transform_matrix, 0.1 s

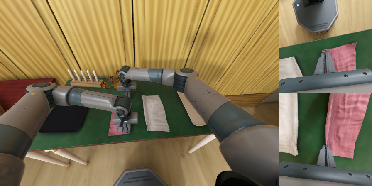R 656 34 14, 0 0 -100, 4 100 0, 2. L 415 42 14, 0 0 -100, 5 100 0, 6. Base. Camera 136 -7 641, 68 -6 -73, -9 -100 0
right matrix: -0.999 0.039 -0.002 0.656 0.039 0.999 -0.002 0.034 0.002 -0.002 -1.000 0.014; gripper: 0.002
left matrix: -0.999 0.051 0.000 0.415 0.051 0.999 -0.002 0.042 0.000 -0.002 -1.000 0.014; gripper: 0.006
base: 0.000 0.000 0.000

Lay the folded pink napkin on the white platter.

right matrix: -0.999 0.039 -0.001 0.658 0.039 0.999 -0.001 0.033 0.001 -0.001 -1.000 0.028; gripper: 0.000
left matrix: -0.999 0.050 -0.002 0.416 0.050 0.999 0.000 0.041 0.002 0.000 -1.000 0.028
